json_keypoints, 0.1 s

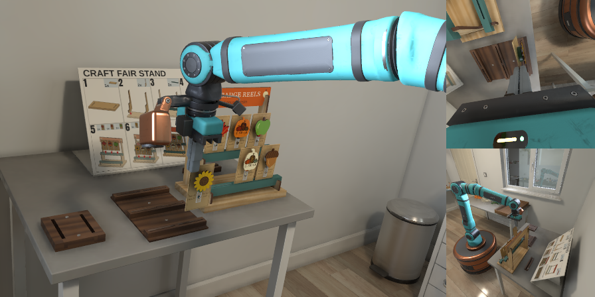R 559 373 156, 6 1 -100, -93 -37 -6, 1. Camera -310 552 518, 91 -25 -33, -22 -97 13
{"arm": {"points": [551.0, 371.6, 275.7, 568.3, 376.4, 156.6, 549.0, 368.7, 155.3]}}

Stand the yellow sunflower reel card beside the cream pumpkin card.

{"arm": {"points": [600.6, 345.7, 296.3, 616.1, 344.2, 176.9, 597.5, 336.8, 176.3]}}
